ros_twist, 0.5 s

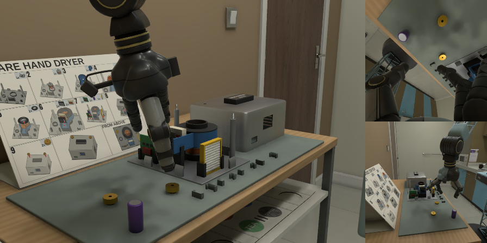R 538 215 130, -8 -21 -97, 86 -51 4, 70, tips 0 -55 176, 30 125 157, 0 39 178, -30 124 157. Camera 14 625 339, 73 -64 -24, -66 -75 -1

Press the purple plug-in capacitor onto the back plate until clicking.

twist: {linear: {x: -0.036, y: 0.109, z: -0.032}, angular: {x: -0.03, y: 0.06, z: -0.39}}
gripper: {position: 0.043}
thumb: {thumb_x: 0.000, thumb_y: 0.032, thumb_z: 0.000}
index: {index_x: 0.000, index_y: 0.000, index_z: 0.000}
middle: {middle_x: 0.000, middle_y: -0.005, middle_z: 0.000}
ring: {ring_x: 0.000, ring_y: 0.000, ring_z: 0.000}
